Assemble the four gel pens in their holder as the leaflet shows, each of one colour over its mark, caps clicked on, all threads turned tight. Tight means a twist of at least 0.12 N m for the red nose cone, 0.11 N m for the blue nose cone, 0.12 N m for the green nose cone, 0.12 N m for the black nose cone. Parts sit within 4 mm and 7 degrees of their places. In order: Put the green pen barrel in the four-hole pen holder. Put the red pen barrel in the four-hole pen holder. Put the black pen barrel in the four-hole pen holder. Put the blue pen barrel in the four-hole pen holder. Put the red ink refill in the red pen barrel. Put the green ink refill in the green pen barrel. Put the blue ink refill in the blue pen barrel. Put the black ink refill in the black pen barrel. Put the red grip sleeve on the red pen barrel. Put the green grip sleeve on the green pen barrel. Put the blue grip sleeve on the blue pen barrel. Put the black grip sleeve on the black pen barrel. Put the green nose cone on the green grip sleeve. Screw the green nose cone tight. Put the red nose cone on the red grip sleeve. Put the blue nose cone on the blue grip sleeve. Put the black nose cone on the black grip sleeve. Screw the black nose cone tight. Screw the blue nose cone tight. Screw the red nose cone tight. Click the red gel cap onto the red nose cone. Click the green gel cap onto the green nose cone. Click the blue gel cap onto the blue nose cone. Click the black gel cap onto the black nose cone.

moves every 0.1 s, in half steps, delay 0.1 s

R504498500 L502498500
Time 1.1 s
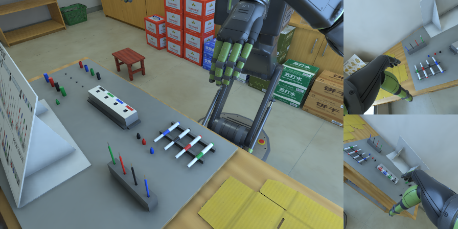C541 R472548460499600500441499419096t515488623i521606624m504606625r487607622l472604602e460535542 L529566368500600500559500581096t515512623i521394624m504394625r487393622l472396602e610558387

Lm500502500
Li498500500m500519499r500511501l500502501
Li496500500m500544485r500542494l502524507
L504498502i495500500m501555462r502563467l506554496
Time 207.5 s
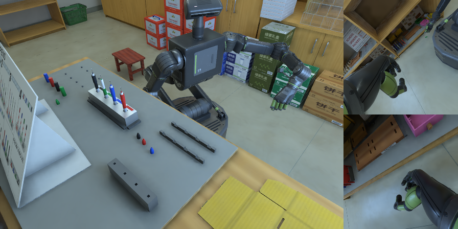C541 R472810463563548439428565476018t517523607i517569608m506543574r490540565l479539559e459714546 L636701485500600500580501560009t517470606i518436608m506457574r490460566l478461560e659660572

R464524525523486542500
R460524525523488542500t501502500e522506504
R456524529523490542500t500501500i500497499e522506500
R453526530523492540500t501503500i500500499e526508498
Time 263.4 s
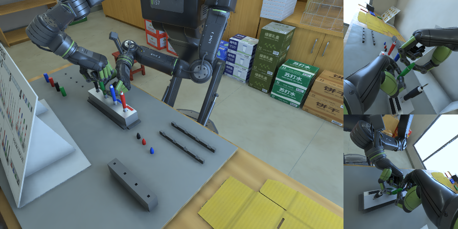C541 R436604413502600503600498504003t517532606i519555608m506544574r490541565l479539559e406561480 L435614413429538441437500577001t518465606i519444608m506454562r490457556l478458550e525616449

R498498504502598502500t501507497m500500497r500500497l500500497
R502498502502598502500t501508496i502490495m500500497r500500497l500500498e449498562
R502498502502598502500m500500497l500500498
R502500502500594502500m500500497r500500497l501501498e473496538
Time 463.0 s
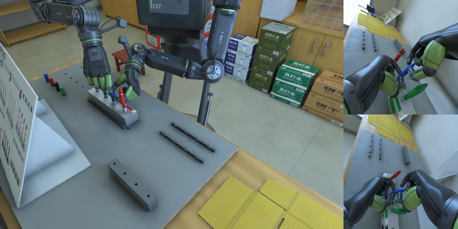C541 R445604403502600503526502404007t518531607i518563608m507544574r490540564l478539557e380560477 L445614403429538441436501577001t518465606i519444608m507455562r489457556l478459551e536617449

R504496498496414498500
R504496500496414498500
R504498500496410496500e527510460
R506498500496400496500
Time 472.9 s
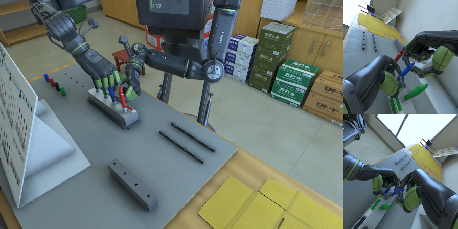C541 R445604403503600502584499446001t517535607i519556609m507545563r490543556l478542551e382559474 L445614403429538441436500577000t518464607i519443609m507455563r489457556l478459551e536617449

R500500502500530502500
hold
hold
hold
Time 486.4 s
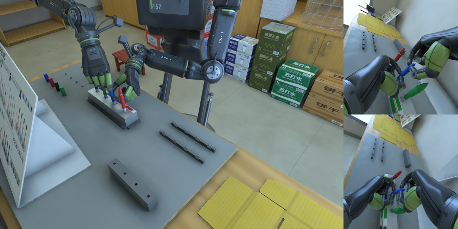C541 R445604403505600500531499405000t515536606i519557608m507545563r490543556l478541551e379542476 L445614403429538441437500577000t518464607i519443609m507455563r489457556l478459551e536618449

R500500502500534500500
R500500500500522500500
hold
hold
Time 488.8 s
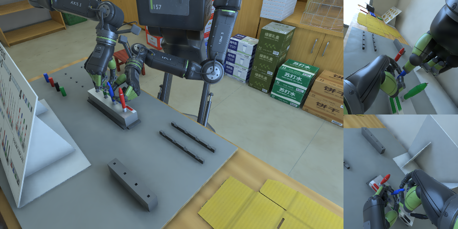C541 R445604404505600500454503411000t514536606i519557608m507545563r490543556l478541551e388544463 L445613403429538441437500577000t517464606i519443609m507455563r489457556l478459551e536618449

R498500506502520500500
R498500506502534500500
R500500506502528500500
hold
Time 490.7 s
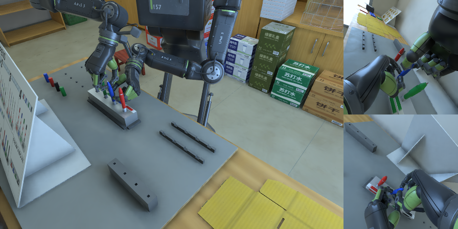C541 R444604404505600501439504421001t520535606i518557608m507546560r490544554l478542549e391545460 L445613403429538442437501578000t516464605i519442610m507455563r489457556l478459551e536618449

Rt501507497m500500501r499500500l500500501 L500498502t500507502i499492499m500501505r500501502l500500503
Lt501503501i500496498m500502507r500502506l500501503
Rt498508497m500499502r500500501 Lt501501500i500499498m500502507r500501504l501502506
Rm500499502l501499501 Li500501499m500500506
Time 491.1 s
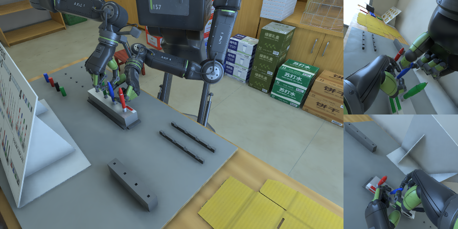C541 R444604404505600501439504421001t522535606i519556608m507546561r489544554l477543550e391545460 L445613403429538442437500577009t517470607i518435609m507457569r490459560l478459554e536618449

Rr500500501 Lr500500502l500500503
Li500501500l500500502
Lm499500501r500500502
Lr500500502
Lr500500502l501500501
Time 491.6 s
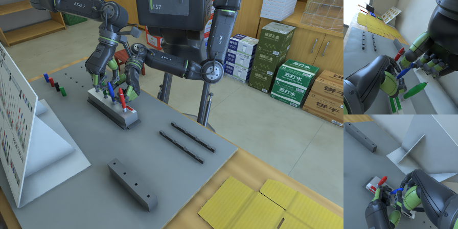C541 R444604404505600501439504421001t521535606i519556608m507545562r489544556l478542550e391545460 L445613403429538442437500577008t517469606i518436608m506457574r490459563l478461559e536618449

hold
Rt499506497i501493496 L506498502i500501499r500501502
Rt500502499i501498499 L521498514i500501500
Rt500499500i500501500 L540500523i499500500
Rt500497500i499503500 L555500520500498500500i500499500
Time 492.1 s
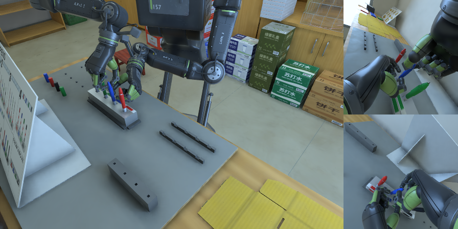C541 R444604404505600501439504421001t521534606i519556608m507545562r489544556l478542550e391545460 L447613405429539442437500578007t517469606i518437608m506457574r490460566l479461559e537618450

R504494500t500494502i499505500 L563500509500496500500e550508502
R502476500t498494500i499507500m500499505r500498504l501498504 L566500483500492500500e553502490
R502454500500498502500t497500500i499503500m500498507r500497506l500499503 L561500459500492500500e547496484
R504446500500490502500i500501500m500499508r500499503l501498505 L532498456500494502500i500501500e523494484
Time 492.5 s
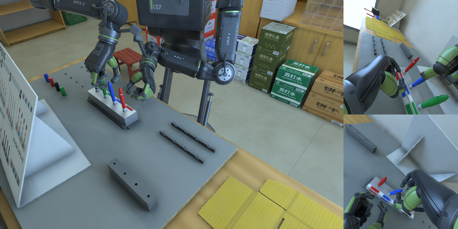C541 R445601404505600501439504421010t520528607i518563608m507544565r490542558l478540552e391544460 L460614404431539439434500575008t517469606i518436608m506457574r490460566l479461559e547620450

R506452498500476500500m500500506r501498504 L503498468
R506470496498456500500t499501500m500500505r501498504l500500502 L491498483
R508490495498438500500l500500502
R511498493498430500500r500500502
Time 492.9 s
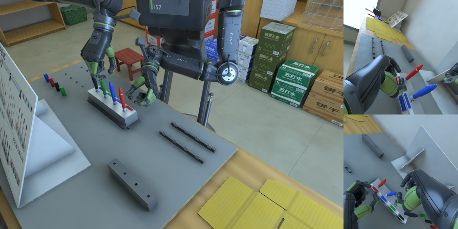C541 R446593403504600501459503409007t518531607i518563608m507543573r491539563l478540556e389539464 L462614398432538438433500574008t517469606i518436608m506457574r490460566l479461559e550619448

R513498493498430500500l500500502e475504532
R515498493498430500500r500501501e480498528
R515498493498428500500r500501501l501500502
R513500493498428500500
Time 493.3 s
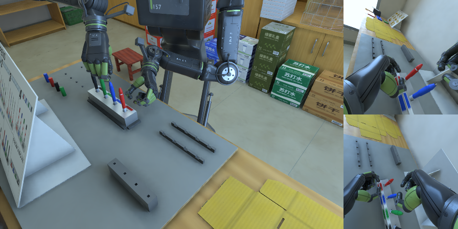C541 R448593402502600502511502401007t518531607i518563608m507543574r491540565l478540558e383540470 L462614398432538438433500574008t517469606i518436608m506457574r490460566l479461559e550619448

R511498491498430500500
R513498493498430500500
R515498493498428500500
R515498493496428500500
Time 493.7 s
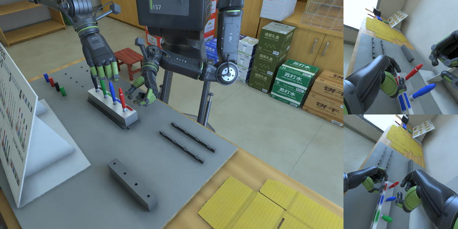C541 R450593400501600502559501419007t518531607i518563608m507543574r491540566l479539559e382542472 L462614398432538438433500574008t517469606i518436608m506457574r490460566l479461559e550619448

R513498493498428500500
R513498493498428500500e525518466
R513498493498428500500
R513496493498428500500
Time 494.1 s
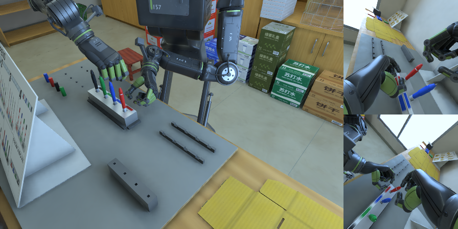C541 R452593398500600501592500460007t518531607i518563608m507543574r491540566l479539559e386547466 L462614398432538438433500574008t517469606i518436608m506457574r490460566l479461559e550619448

R513498493498428500500
R513498493498428500500
R513498493498428500500e563500445
R513498493500428500500e570496445
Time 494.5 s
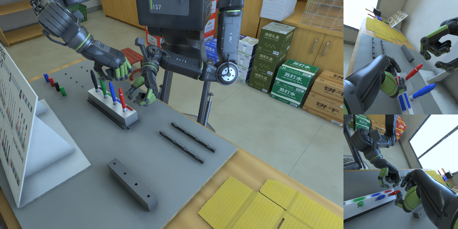C541 R454593396500600500599500512007t518531607i518563608m507543574r491540566l479539559e396551456 L462614398432538438433500574008t517469606i518436608m506457574r490460566l479461559e550619448

R511498493500430502500e574492450
R511500493498436502500e574494454
R510502495498446500500e565496463
R506514496500466500500e546502478
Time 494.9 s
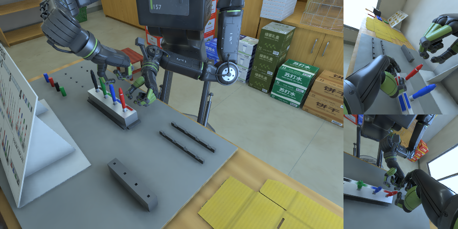C541 R456594394501600499582500558007t518531607i518563608m507543574r491540566l479539559e410549446 L462614398432538438433500574008t517469606i518436608m506457574r490460566l479461559e550619448

R502522500500484502500e523506490
R500514502
hold
hold
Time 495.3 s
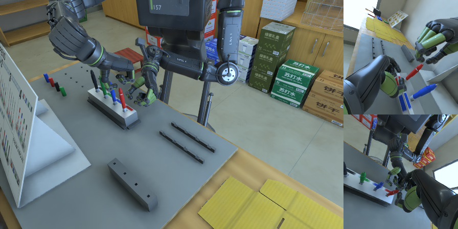C541 R457597394500600500574500567007t518531607i518563608m507543574r491540566l479539559e416550443 L462614398432538438433500574008t517469606i518436608m506457574r490460566l479461559e550619448

hold
R500514502 L490498497
R500526504 L481496490
R498530504500500498500 L477496486
R498524504t500505500i501495500 L479498484
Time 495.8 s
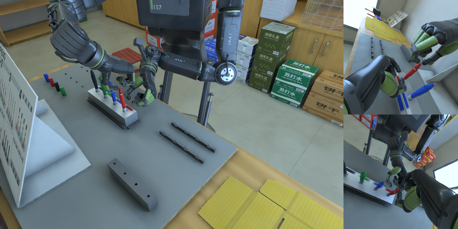C541 R457600394500600500575500567007t518531607i518563608m507543574r491540566l479539559e416552443 L460614397432538438433500574008t517469606i518436608m506457574r490460566l479461559e548619448

R500514504 L481498486
Ri500495500 L487498489
Rt500499500i499500500 L494498494
Rt500500498i500497498m499500499l500500499
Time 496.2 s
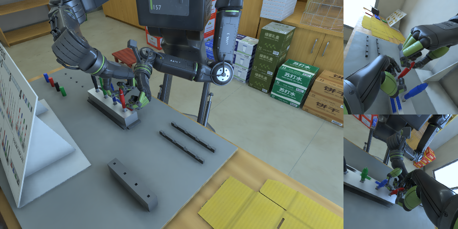C541 R456604394501600500574500567001t518535607i519559608m507543574r491540566l479539559e416554444 L456614394432538438433500574008t517469606i518436608m506457574r490460566l479461559e544618446

Rt500505496i501494496m500500497r499500497l500500497
Rt501508495i502492495
Ri501493497m500500497r500500497l501500497
Rt501508497i501492497m500500497r500500497
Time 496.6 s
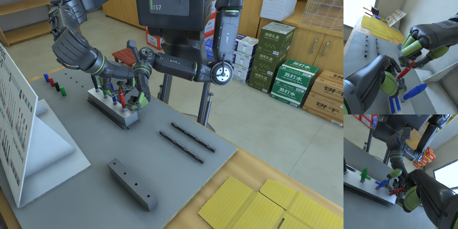C541 R456604394501600500575500567000t518535605i519557607m507543572r490540563l479539557e415554444 L455614393432538438433500574008t517469606i518436608m506457574r490460566l479461559e544618446

Rm500500497l501501498
Rt501509496i502491496m500500497r500500497l500500498
Rt501511495i502490494m500500497l500500498
Rt501512494i502489493m500500497r500501497l500500498
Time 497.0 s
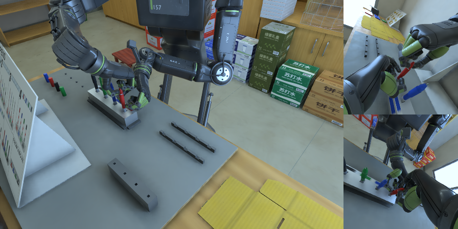C541 R456604394501600500575500567000t518535606i519557608m507543568r490540560l479540554e415554444 L455614393432538438433500574008t517469606i518436608m506457574r490460566l479461559e544618446

Ri502488493m500500497l500501498 L500498504t500495500i500505500
Rr500501498
Rm500501498r500501498l500501499 Li500505500
Li501505500
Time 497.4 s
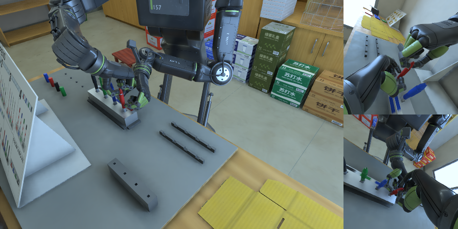C541 R456604394501600500575500567000t518535606i521557608m507543564r490541557l479541552e416554444 L455614394432538438433500574002t517466606i518440608m506457574r490460566l479461559e543618446

L502496500t500504500i501505500
Rm500501499r499502499l500501499 Lt500503500i500501500
Lt501497498i501504497r500500499l500500499
L500498502t501491496i501508495m501500497r500500497l500500497
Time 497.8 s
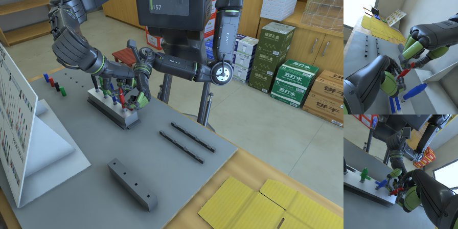C541 R457604394501600500574500567000t518535606i522557608m507544563r490542556l478542551e416554444 L455614393432538438433500574002t517468606i519443609m506457574r490460566l479461559e544618446

Lt501488494i502511493
Lm500500497r500500497l501499497
Lt501488494i502512493m500500497r500500497l501499498
Lm500500497l501499498
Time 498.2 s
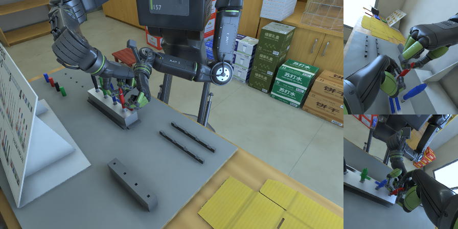C541 R457604394501600500574500567001t518535606i522557608m507545562r490543556l478542551e416554444 L455614393432538438433500574000t518465606i518443608m507457571r490460563l478461557e544618446

Lm500500497r500500497l500500498
Rt502512494 Lm500500497l500500498
Lt501488494m500500497r500499497l500500498
R502498498502500498500
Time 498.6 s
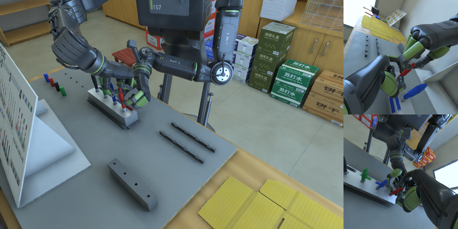C541 R456604394501600500575500567001t518535606i522557608m507545562r490543556l478542551e415554444 L455614393432538438433499574000t518465606i527445608m506457567r490460560l479460554e544618446

R500498496504500496500 L498498500t502488494i495511493m500499498r500499498l500499498
R498498494506500494500 L498498498
R498498496506500496500
R498498498504500498500 Li503512492m500499499r500499499
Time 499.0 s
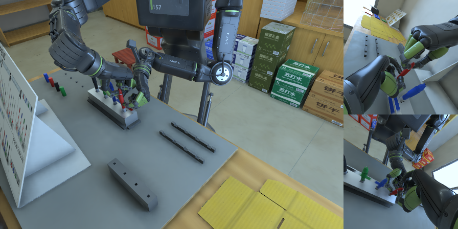C541 R456604394503600502574496567001t518535606i522557608m507545562r490543556l478542551e418554443 L455613393431538438433499574000t517465606i521444609m507456564r490459557l478459552e543618446

L502500502
hold
Lr500498499
R500498502500508500500t503511494
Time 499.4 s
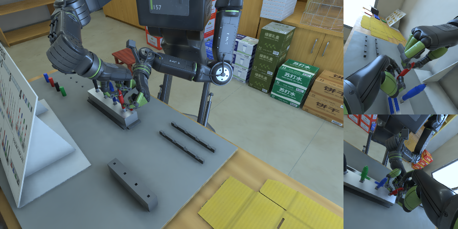C541 R456604393505600505574493567000t518536606i522557608m507545562r490543556l478542551e420555442 L455613393432538438433500574000t517465606i518444609m506455563r490458556l478459551e543618446

R500500500502540502500
R498500500502576502500t503510495e419510540
R496500500504594502500i499489493
R494500502504598502500
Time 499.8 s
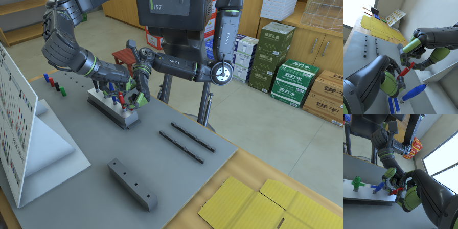C541 R456604392505600504590494543000t519535606i522557608m507545562r490543556l478542551e411556446 L455613393431538438433500574000t518465606i519444609m506455563r490457555l478458551e543618446

R496500502504598502500t502509496e414498568
R496500502502598502500i499490494
R498500502502592502500
R498500502502586500500e459454539
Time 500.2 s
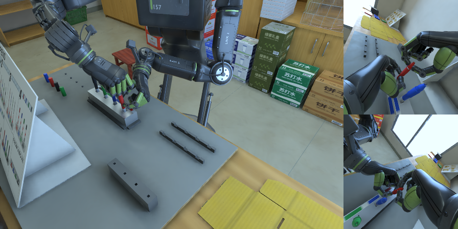C541 R455604392505600503594496466001t520535606i520557608m507545562r490543556l478542551e393555459 L455613393432538438433500574000t518465606i519444609m506455563r490457555l478458551e543618446

R498500502502580500500 Lt503489495i503513491
R498500504502574502500
R498500504504572502500i501491495e491488509
R500500504504574500500e498530502 Le500498502
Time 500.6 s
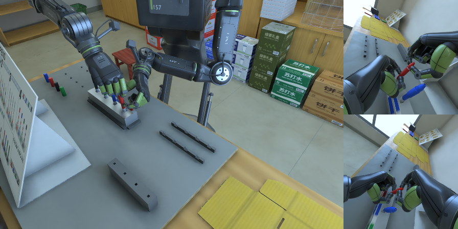C541 R454603393505600501560498420001t520535606i518557608m507545562r490543556l478542551e387545465 L455613393432538438433500574000t518465606i518444609m506455563r490457555l478458551e543618446

R500500502502578500500e506552494
R502500504502584502500
R502500504504592504500
R502500502504596504500
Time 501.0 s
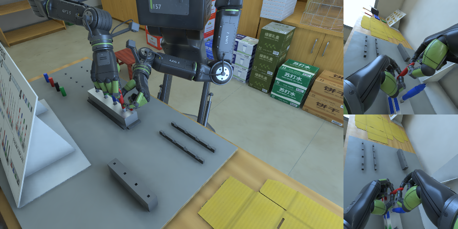C541 R454603393506600500505500400001t520535606i518557608m507545562r490543556l478542551e388552464 L455613393432538438433500574000t518465606i518444609m506455563r490457555l478458551e543618446

R502500502504598504500
R502498504504580504500t500505498i501495497e556502450
R502498502504542502500t500501500i500499500
Rt500498500i500502500
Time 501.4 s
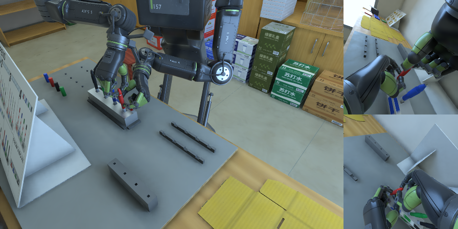C541 R454603394504600499447502415001t520535606i519557608m507545562r490543556l478542551e398553454 L455613393432538438433500574001t518465606i518444609m506455563r490457555l478458551e543618446

Rt500496500i499504500
Ri499504500
hold
Ri500502500m500500501r500499501l500500501
